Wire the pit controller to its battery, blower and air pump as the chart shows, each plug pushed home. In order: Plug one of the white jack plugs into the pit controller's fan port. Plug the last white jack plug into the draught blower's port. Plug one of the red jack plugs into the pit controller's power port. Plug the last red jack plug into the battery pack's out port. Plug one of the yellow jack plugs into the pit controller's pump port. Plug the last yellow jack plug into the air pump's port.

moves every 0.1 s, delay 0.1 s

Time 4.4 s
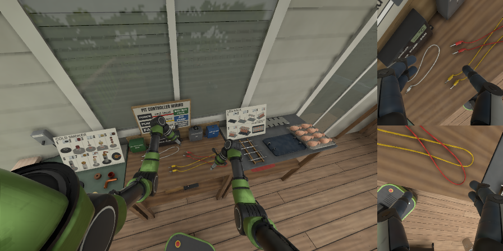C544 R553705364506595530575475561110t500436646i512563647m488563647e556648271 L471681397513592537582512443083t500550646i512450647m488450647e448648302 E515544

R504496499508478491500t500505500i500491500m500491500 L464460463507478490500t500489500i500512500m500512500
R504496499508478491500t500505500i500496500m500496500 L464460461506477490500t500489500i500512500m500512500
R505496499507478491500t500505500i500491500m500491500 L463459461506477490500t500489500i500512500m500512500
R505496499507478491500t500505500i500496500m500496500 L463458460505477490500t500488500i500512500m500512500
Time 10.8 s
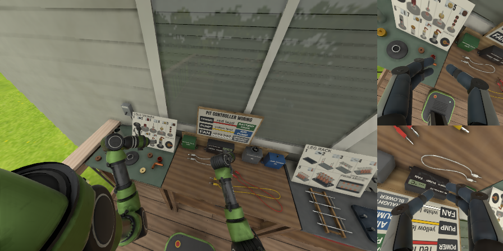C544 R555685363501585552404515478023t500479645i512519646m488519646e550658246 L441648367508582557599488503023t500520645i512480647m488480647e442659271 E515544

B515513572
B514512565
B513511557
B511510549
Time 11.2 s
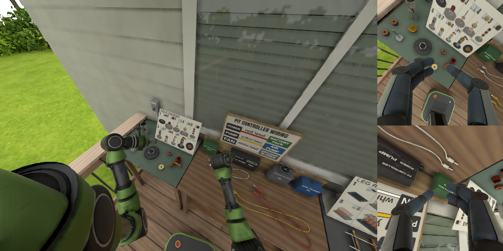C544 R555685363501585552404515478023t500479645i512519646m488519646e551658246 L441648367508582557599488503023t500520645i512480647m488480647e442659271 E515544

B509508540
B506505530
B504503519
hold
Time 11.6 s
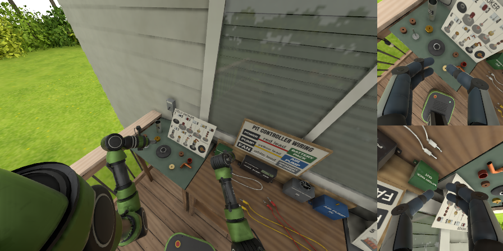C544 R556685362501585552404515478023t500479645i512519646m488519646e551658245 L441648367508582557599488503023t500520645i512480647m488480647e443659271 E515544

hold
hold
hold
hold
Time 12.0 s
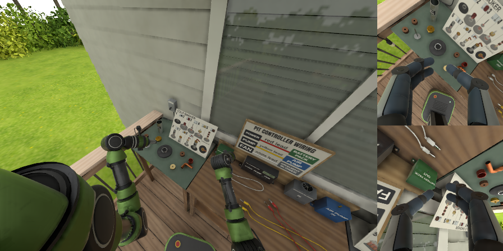C544 R555685363501585552404514478023t500479645i512519646m488519646e550658246 L441648367508581557599488503023t500520645i512480647m488480647e441659272 E515544

hold
R500501499 L500501499
R501506498e500506501 L501506498e500507500
R501514498e500514501 L501513498e500514501
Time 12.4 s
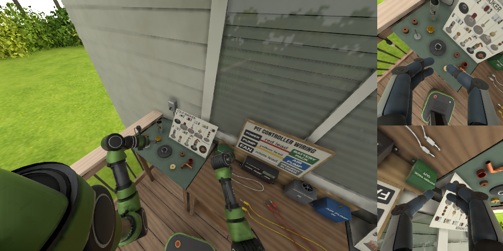C544 R555685363501585552404515478023t500479645i512519646m488519646e551658246 L441648367508582557599488503023t500520645i512480647m488480647e442659271 E515544

R501522498e500522501 L501522498e500522500
R501529499e500526500 L501529499e501526498
R500531499e500527500 L500531499e501528498
R500531499e500528500 L500531499e501528498
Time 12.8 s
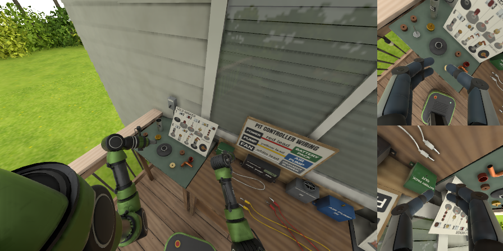C544 R555686363501585552404515478023t500479645i512519646m488519646e550657246 L441649367508582557599488503023t500520645i512480647m488480647e442658271 E515544

R500529499e500528501 L500528498e500528500
R500527499e500528501 L501527498e500528501
R501527499e500528501 L501527498e500528501
R501526499e500528501 L501526499e500528501
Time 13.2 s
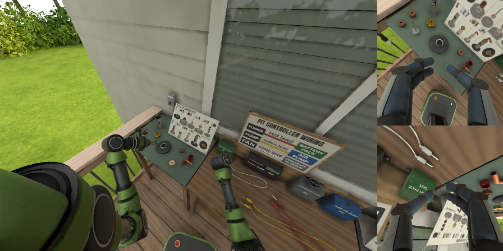C544 R555687363501585552404515478023t500479645i512519646m488519646e550657246 L441650367508582557599488503023t500520645i512480647m488480647e442658270 E515544

R501527499e500528501 L500526499e500528501
R500528498e500528500 L500527499e500528501
R500527498e500528501 L500527499e500528501
R500524498e500528501 L501524499e499527503
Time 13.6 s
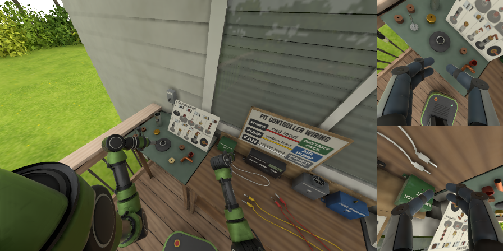C544 R555687363501585552404515478023t500479645i512519646m488519646e550658246 L441650367508582557599488503023t500520645i512480647m488480647e442659270 E515544

R501517499e500525502 L501518499e498524505
R501510499
hold
hold
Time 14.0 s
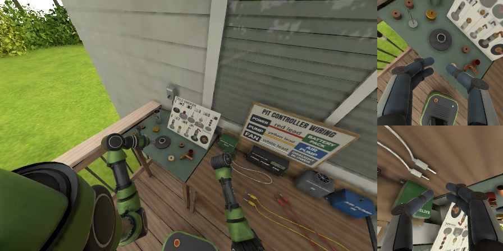C544 R555685363501585552404515478023t500479645i512519646m488519646e550657246 L441648367508582557599488503023t500520645i512480647m488480647e442658271 E515544

R500500499
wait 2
R502500499498497499500
R505500499496493498500
R508500498494489496500
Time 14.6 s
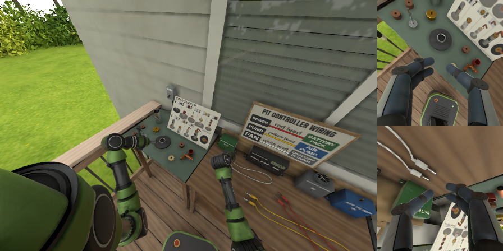C544 R556685363501586551404515476023t500479645i512519646m488519646e550658246 L441648367508582557599488503023t500520645i512480647m488480647e442659271 E515544

R510500498492485495500
R511501497490483494500
R511501497489482493500
R512502497488481493500
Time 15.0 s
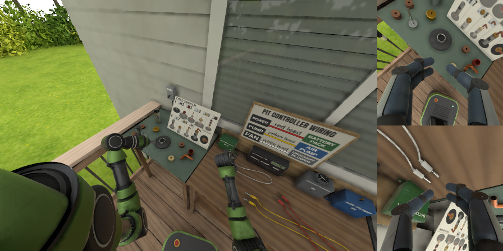C544 R559686362498591542410517459023t500479645i512519646m488519646e551658247 L441648367508582557599488503023t500520645i512480647m488480647e442659271 E515544

R512502498488481493500
R512502498488481494500
R512502498488482494500
R512502498487482494500
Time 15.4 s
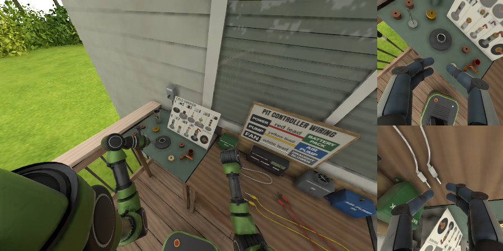C544 R562687361497596529423516439023t500479645i512519646m488519646e553657250 L441648367508582557599488503023t500520645i512480647m488480647e442659271 E515544

R512503499487482495500
R512505501487483495500
R511506503487484496500
R510508505489486497500
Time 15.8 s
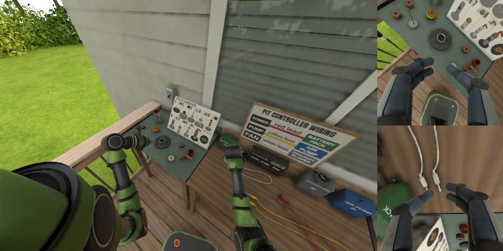C544 R566689361499599511439508421023t500479645i512519646m488519646e554655257 L441648367508582557599488503023t500520645i512480647m488480647e442659271 E515544

R509508505490489498500
R506507504493492499500
R504505503495494499500
L500499498
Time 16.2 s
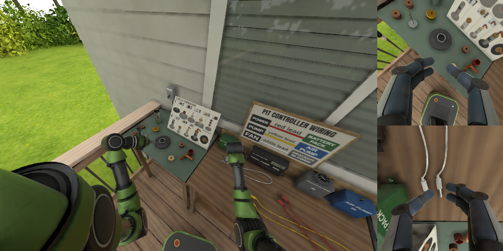C544 R569691363500600502448501414023t500479645i512519646m488519646e555653262 L441648367508582557599488503023t500520645i512480647m488480647e442659271 E515544

hold
R501500499
hold
hold
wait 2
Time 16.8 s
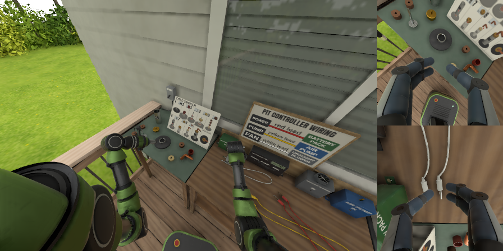C544 R569692363500600501449501414023t500479645i512519646m488519646e555652263 L441648367508582557599488503023t500520645i512480647m488480647e442659271 E515544

R499500499
hold
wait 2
R501508499499499500500
R501516500499498500500
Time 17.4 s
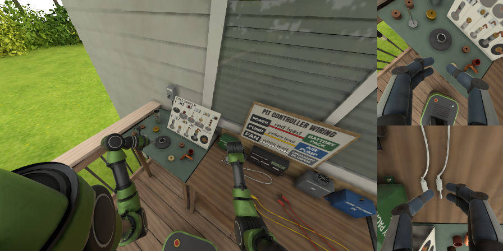C544 R569693363500600500450500414023t500479645i512519646m488519646e555652263 L441648367508582557599488503023t500520645i512480647m488480647e442659271 E515544

R501521500
R501521500500498500500
R501519499
R500516498
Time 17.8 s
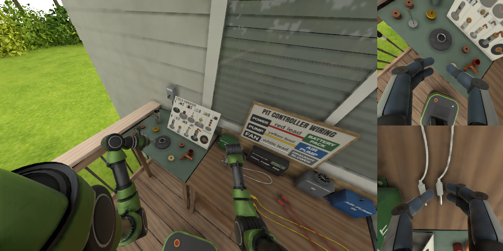C544 R569699363500600499451500413023t500479645i512519646m488519646e555653262 L441648367508582557599488503023t500520645i512480647m488480647e442659271 E515544

R500511498
hold
hold
hold
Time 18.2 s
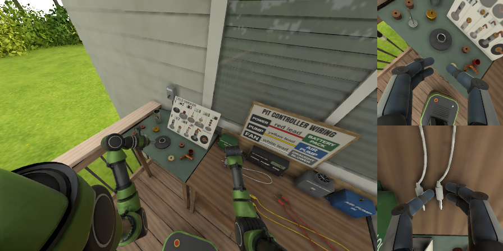C544 R569702363500600500452500412023t500479645i512519646m488519646e555653262 L441648367508581557599488503023t500520645i512480647m488480647e442659271 E515544

Rt500502500i500498500m500498500
hold
R500501499t500506499i500495499m500495499
Rt500508497i500493498m500493498
R500500499t500508497
Rt500506498i500495499m500495499
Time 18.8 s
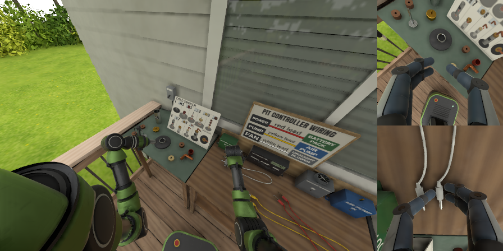C544 R569702363500600500452500412012t500485644i512514645m488514645e555653262 L441648367508582557599488503023t500520645i512480647m488480647e442659271 E515544

hold
hold
Ri500496499m500496499
Rt500504499
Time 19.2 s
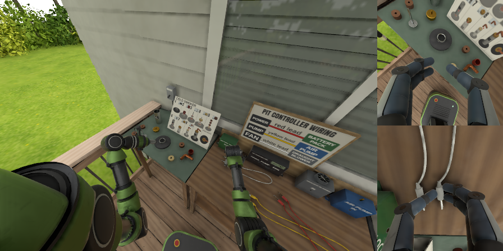C544 R569702363500600500452500412010t500486643i512513646m488513646e555653262 L441648367508582557599488503023t500520645i512480647m488480647e442659271 E515544

R501498499
R501491499m500496499
R500482499t500505499i500496499
R500475499
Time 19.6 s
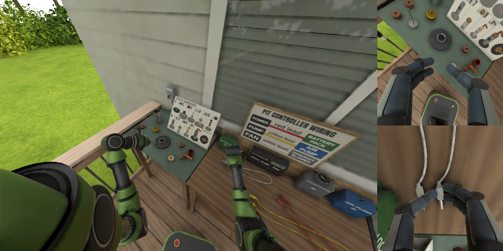C544 R569700363500600500452500412010t500486644i512513646m488513646e555653262 L441648367508582557599488503023t500520645i512480647m488480647e442659271 E515544

R500473499
R500480499t500505498i500495498m500495498
hold
hold
